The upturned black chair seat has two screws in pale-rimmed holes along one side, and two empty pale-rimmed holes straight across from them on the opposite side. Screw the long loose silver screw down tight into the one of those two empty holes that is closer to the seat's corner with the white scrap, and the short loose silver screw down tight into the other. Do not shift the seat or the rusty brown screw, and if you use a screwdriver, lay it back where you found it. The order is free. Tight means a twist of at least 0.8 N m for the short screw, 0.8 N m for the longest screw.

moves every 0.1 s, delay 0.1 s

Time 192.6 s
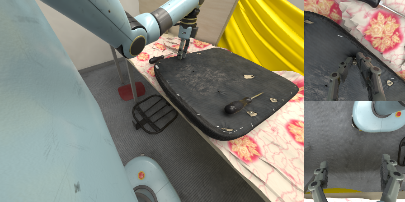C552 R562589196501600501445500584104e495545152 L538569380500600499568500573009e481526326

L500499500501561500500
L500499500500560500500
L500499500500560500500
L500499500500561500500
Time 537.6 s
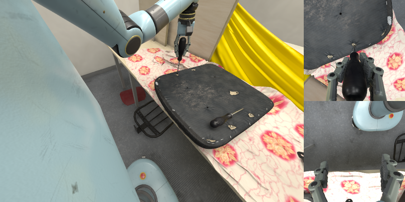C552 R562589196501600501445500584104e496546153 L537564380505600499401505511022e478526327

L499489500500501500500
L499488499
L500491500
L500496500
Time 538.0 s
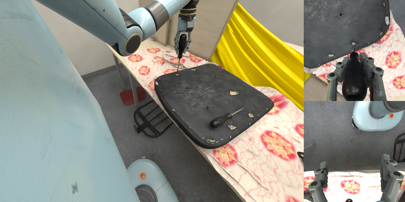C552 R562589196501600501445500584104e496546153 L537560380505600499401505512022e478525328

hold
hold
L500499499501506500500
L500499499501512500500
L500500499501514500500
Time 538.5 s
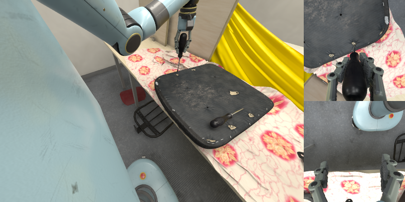C552 R562589196501600501445500584104e496546153 L537560379505600499402505518022e478525328

L500500501500514500500
L500500501500514500500
L500499500501514500500
L499499500501514500500
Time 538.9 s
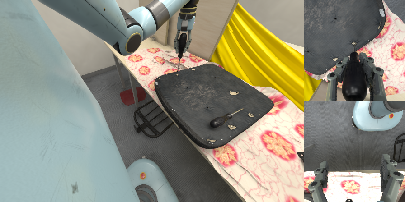C552 R562589196501600501445500584104e496546152 L537561380505600499407505535022e478525328

L499499499501514500500
L500499500501514500500
L500499500501514500500
L500499499501514500500
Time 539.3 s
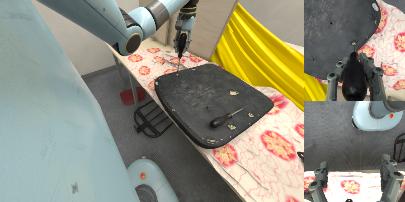C552 R562589196501600501445500584104e496546152 L537560380504600499416504554022e478525328

L500499499501514500500
L500500501500513500500
L500499501500513500500
L498499500501514499500
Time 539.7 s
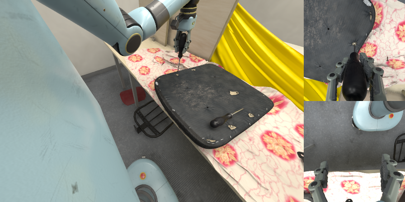C552 R562589196501600501445500584104e496546153 L537560380504600499429504570022e478525328

L498499500501514499500
L499500500501514500500
L500499500501514500500
L501499499501514500500
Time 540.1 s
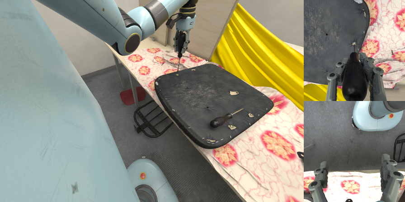C552 R562589196501600501445500584104e496546153 L536560380505600499445503583022e477525329

L500499499501514500500
L499500500501514500500
L500500501500513500500
L500499501500510500500
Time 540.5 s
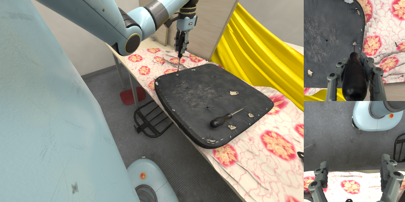C552 R562589196501600501445500584104e496546153 L536560380505600499464502593022e477525328

L500499499501507500500
L500499499501505500500
L500499500500504500500
L500499500500504500500
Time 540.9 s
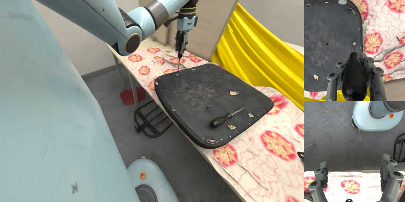C552 R562589196501600501445500584104e496546153 L537560380505600499476502597022e478525329

L500499500500505500500
L500499501500509500500
L500499500501512500500
L500500500501514500500
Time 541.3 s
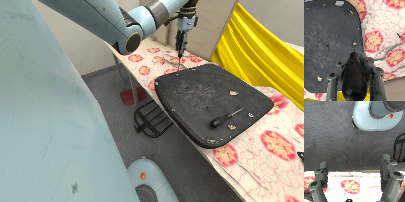C552 R562589196501600501445500584104e496546153 L537560380505600499486502599022e478525329

L500500499501514500500
L500499500501514500500
L500499500501513500500
L500499500500508500500
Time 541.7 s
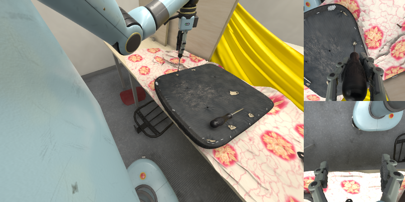C552 R562589196501600501445500584104e496546153 L537560380504600499507501600022e478525329

hold
hold
L498493501501500503500
L497486501502500506500
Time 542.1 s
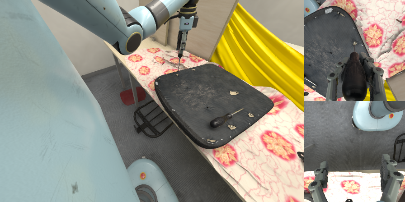C552 R562589196501600501445500584104e496546152 L537560380504600499512501599022e479524329

L497484501
L499487502500500502510
L499493502500500500504
L499498501500500500505
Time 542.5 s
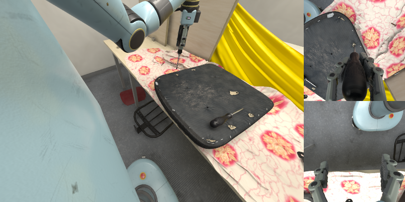C552 R562589196501600501445500584104e496546153 L536555381499600500512500599030e481522330

hold
L500499499
hold
hold
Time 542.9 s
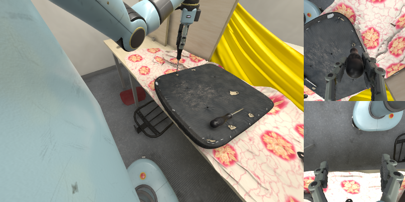C552 R562589196501600501445500584104e496546153 L536555381499600500512500599033e481522330

L500499500
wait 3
L500499500500500500490
L500499500500500500490
L500499500500500500490
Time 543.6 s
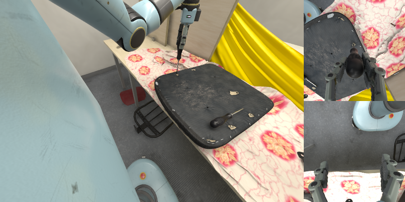C552 R562589196501600501445500584104e496546153 L536554381499600500512500599032e481522330

hold
hold
hold
L495497502506507501500
L490494505512515502500
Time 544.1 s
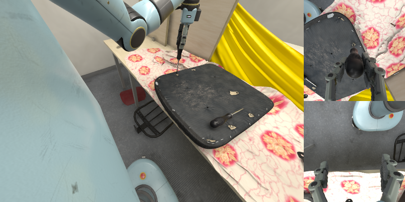C552 R562589196501600501445500584104e496546152 L536554381499600501513499599032e480523329

L485493507518522503500
L483494509521526504500
L483497510523528505500
L483499510523528505500
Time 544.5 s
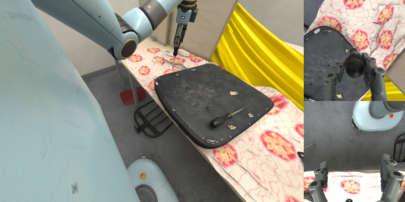C552 R562589196501600501445499584104e496546153 L530552385500596529546474585032e469531325

L483501510523528505500
L483503510523528504500
L484504509523529504500
L484504508523529504500
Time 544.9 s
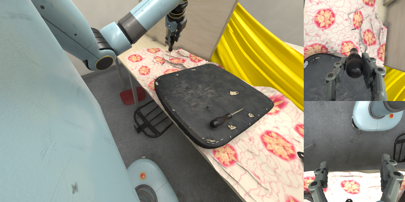C552 R562589196501600501445499584104e496546152 L523553389510583555574457552032e453535322

L484503508523528504500
L485503508523528504500
L486502507522527504500
L486502506520526503500
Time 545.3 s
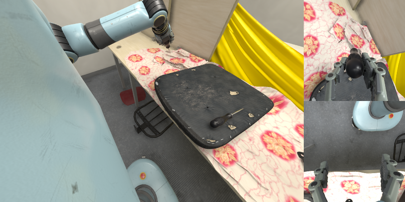C552 R562589196501600501446499584104e496546152 L517554393536560572589454494032e420525322

L486501506520525503500
L486500506520524504500
L488500505517522504500
L490501503513518503500
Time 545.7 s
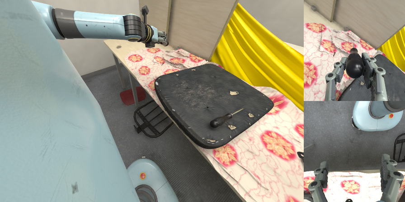C552 R562589196501600501445499584104e496546152 L511554395559541569580467451032e405507327

L493501502509512502500
L496500501506507501500
hold
hold
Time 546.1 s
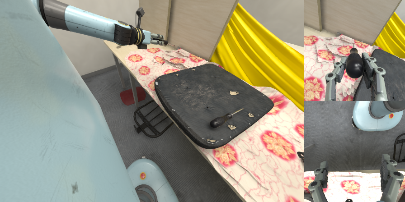C552 R562589196501600501445500584104e496546152 L509555396570534563571475435032e403502329

hold
hold
hold
R500503500e500503500 L500503500e500502501
R500509500e500509500 L500509500e500508501
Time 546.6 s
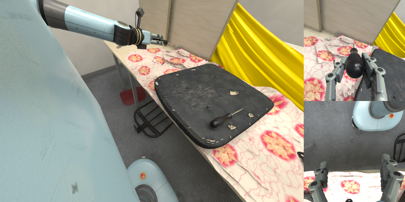C552 R562589196501600501445500584104e496546153 L509555396569534563572475435032e403502329

R500516499e500516500 L500516500e500514501
R500521499e500520500 L500521500e500520500
R500526500e499521500 L500526500e501527498
R500527500e499521500 L500527500e501528497
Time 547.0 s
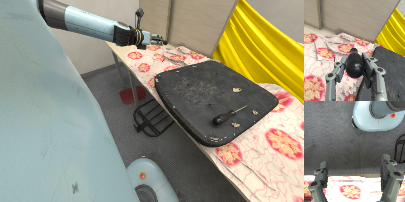C552 R562590196501600501446500584104e496545152 L508555396569534563572475435032e403501329

R499524500e499521500 L500524500e501523500
R500523499e500521500 L500522499e501520501
R500522499e500521500 L500521499e501519502
R500521500e500521500 L500521500e501518502
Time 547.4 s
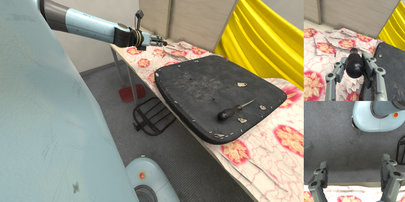C552 R562591196501600501446500584104e495546152 L508556396569534563572475435032e404503328

R500520500e500521501 L500520500e501517504
R500521500e500521500 L500521500e501517503
R500522500e500521500 L500522500e501519502
R500522500e500521500 L500522500e501518503
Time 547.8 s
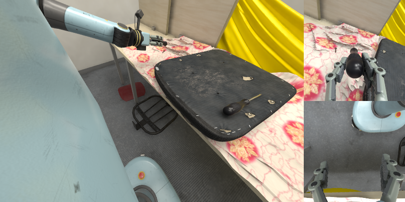C552 R561591196501600501446500584104e495545152 L508556396570534563572475435032e404501329

R500521500e500521500 L500521500e501516504
R500518500e501521500 L501518499e501511507
R500513500e502520501 L500512499e502502511
L500505500e501498508
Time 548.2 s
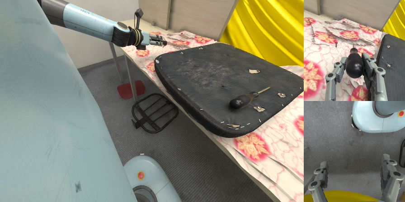C552 R561589196501600501445499584104e495544152 L508554395569534563572475435032e404496332

R501501500
hold
hold
hold
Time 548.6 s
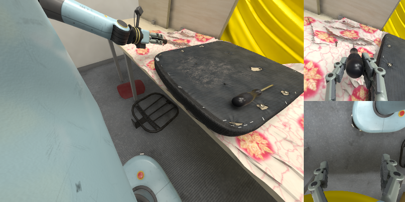C552 R561588196501600501446500584104e495545152 L508554396570534563572475435032e404495333

L500504500
L500508500
L501511500
L501510500500500501507
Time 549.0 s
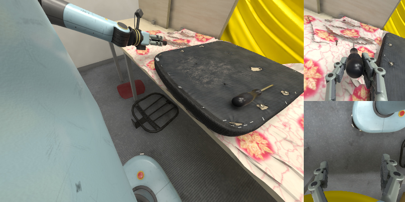C552 R561588196501600501445500584104e495545152 L508557396569534563572475435032e404501329

L500508499
L500505499
L500504500
L500505500
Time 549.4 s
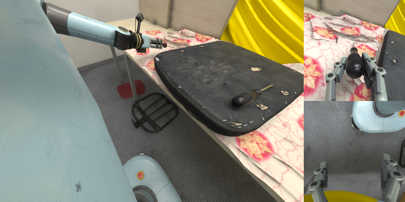C552 R561588196501600501445500584104e495545152 L508559396569535563572476435033e404505327

L499507499
L498509498
L498510498
L498511498
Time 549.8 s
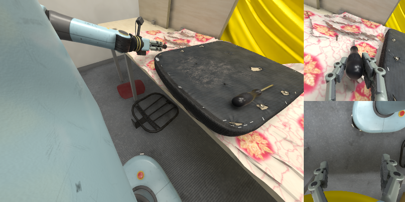C552 R561588196501600501445500584104e495545152 L508563395569535563572476435033e405509324

L497511498
L497510498
L497510498
L498510498
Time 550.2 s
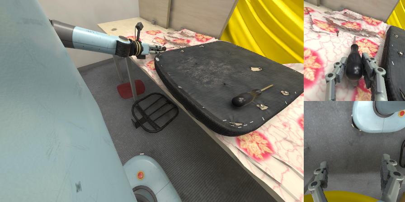C552 R561588196501600501445500584104e495545152 L507568394569535563572476435033e406514321

hold
L499502500
hold
hold
L499500500
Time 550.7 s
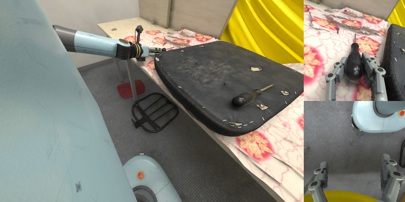C552 R561588196501600501445500584104e495545152 L507569394569535563572476435033e406515319

L499502500
L499503500
L499504500
L499504500
L500504500
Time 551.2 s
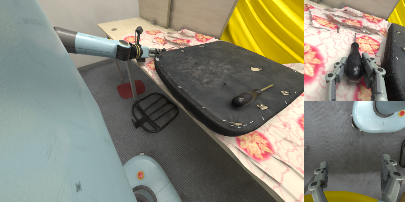C552 R561588196501600501445500584104e495545152 L506571394569535563572476435033e407517318

L500504500
L500500500
hold
L499500500
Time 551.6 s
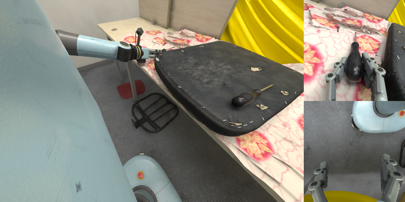C552 R561588196501600501446500584104e495545152 L507571394569535563572476435033e407518318

hold
hold
hold
L499500500500500500510
L499500500500500500505
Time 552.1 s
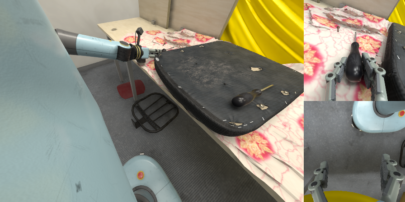C552 R561588196501600501446500584104e495545152 L507571394569535563572476435033e407518318

hold
hold
hold
hold
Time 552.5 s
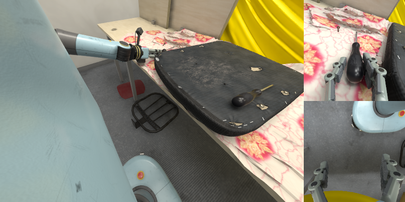C552 R561588196501600501445500584104e495545152 L506571394569535563572476435038e407518318

hold
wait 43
L500499500500500500510
hold
hold
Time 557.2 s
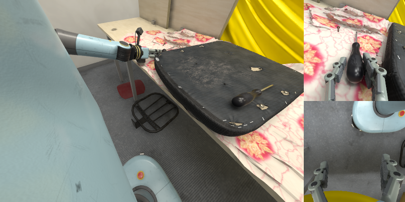C552 R561588196501600501445500584104e495545152 L506571394569535563572476435041e407517318

hold
L499501500
L497497498
L493492494
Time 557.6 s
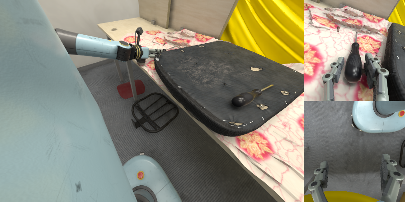C552 R561588196501600501445500584104e495545152 L506571394569535563572476435048e406516318

L487484490
L482479486
L483479485
L486482487
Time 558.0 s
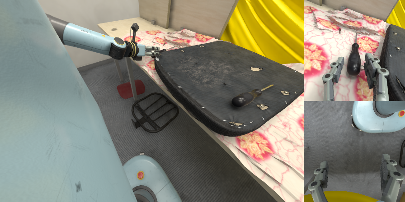C552 R561588196501600501446500584104e495545152 L500564389569535563572476435048e400497327

L487485490501499501500
L491489491500500500500
L497494494
hold
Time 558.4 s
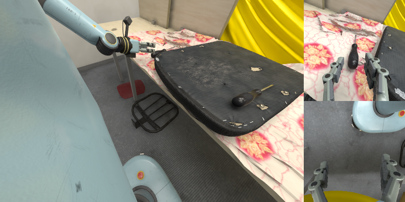C552 R561588196501600501446500584104e495545152 L496559385570535563571476434048e408476341

hold
hold
R500498500 L500498500e499500499
R500492500e500493500 L500492500e496496497
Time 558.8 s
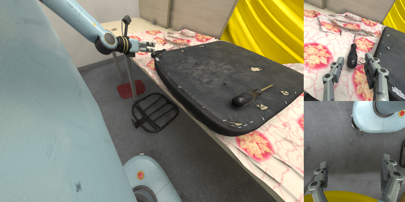C552 R561588196501600501446500584104e495544152 L496559385570534563572475435048e408476341

R500484500e500486500 L500483500e493491494
R501478500e501480500 L500476500e500477500
R501473500e501479500 L500472500e518459515
R500473500e500479500 L500473500e516461513
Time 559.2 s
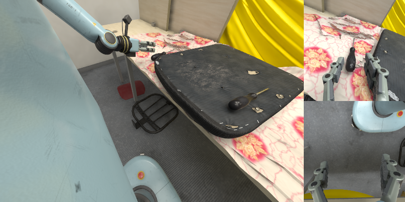C552 R562588196501600501445500584104e496545152 L496558385570534563572476435048e407477341

R500475500e500478500 L500475500e503473503
R499477499e500478500 L498475500e497479498
R499477499e500478500 L499476499e491484494
R500482500e499478500 L500481499e472506476
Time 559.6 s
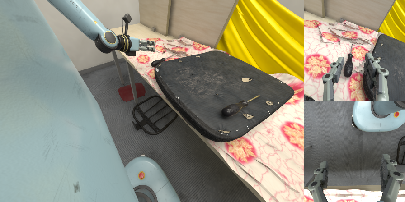C552 R562587196501600501445500584104e496545152 L497557385570534563572476435048e410473343

R500489500e498482500 L500489500e468521469
hold
hold
hold
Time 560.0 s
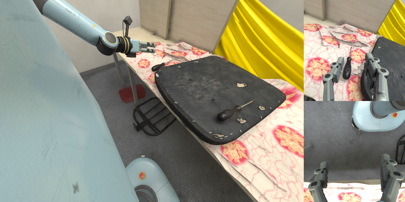C552 R562589196501600501446500584104e496546153 L497559385569535563572476435048e402484335

hold
hold
hold
hold
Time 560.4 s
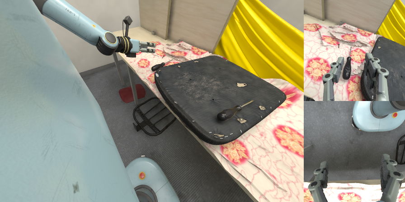C552 R562589196501600501445500584104e496546152 L497559385569535563572476435048e402484335

hold
hold
hold
hold
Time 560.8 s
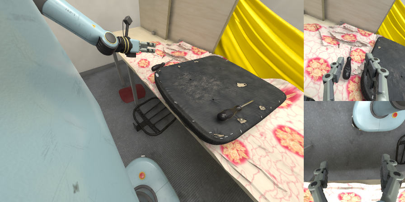C552 R562589196501600501445500584104e496546152 L497559385569535563572476435048e402484335

hold
hold
hold
hold
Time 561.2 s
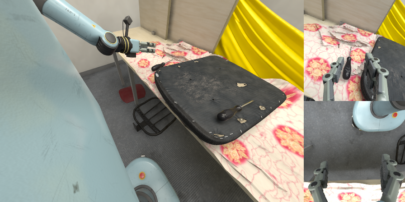C552 R562589196501600501445500584104e496546152 L497559385569535563572476435048e402484335

done
